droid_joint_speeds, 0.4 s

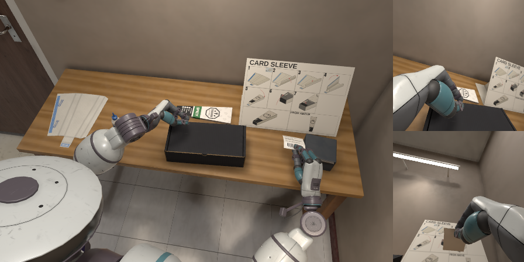R joints 34 14 29 105 104 -41 -53, 733 -416 164, 82 52 -24, 38 -18 91, 0, tips 21 53 153, 25 69 155, 9 56 79. L joints 55 27 -31 126 15 -73 92, 728 24 145, 37 -69 -62, -89 -46 0, 0, tips 21 -45 152, 26 -62 154, 9 -54 85. Torso joints 402. Base. Camera 73 -337 1082, 53 25 -81, 39 -92 -3

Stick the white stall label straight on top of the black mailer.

[-0.20, -0.03, -0.38, 0.33, -0.12, 0.34, 0.08, 1.00, 0.000, 0.000, 0.000, 0.000, 0.000, 0.000, 0.000, 0.000, 0.000, 0.00, 0.00, 0.00, 0.00, 0.00, 0.00, 0.00, 1.00, 0.000, 0.000, 0.000, 0.000, 0.000, 0.000, 0.000, 0.000, 0.000, -0.001, 0.000, 0.000, 0.000]
